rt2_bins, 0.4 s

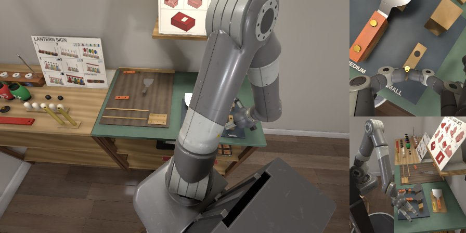R 141 -418 47, 33 -14 -93, -23 -97 6, 0, tips 0 -14 158, 30 110 168, 0 10 160, -30 110 168. Base. Head -40 56. Camera -5 111 771, 43 -36 -83, -64 -77 0

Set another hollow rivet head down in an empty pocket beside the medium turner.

0 128 128 128 128 128 128 230 128 123 128 128 134 124 128 135 128 128 134 124 128 128 128 128 128
